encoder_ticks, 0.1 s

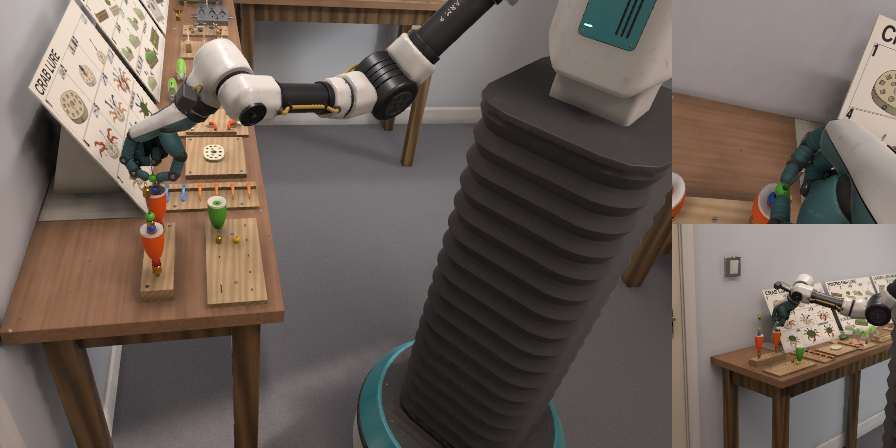R joints 25 23 79 1 -71 57, 567 -457 140, 21 15 -97, 57 -82 -1, 4, tips 18 32 107, 18 59 109, 7 43 68, -10 41 61, -21 40 55. Torso joints 449. Base. Camera 949 247 691, -61 -49 -62, -69 72 10
2331,2314,2942,2060,1245,2692,4,18,32,107,18,59,109,7,43,68,-10,41,61,-21,40,55,449,0,0,2048

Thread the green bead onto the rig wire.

2331,2313,2942,2060,1245,2692,14,18,26,107,17,67,108,7,43,71,-10,41,62,-21,39,56,449,0,0,2048
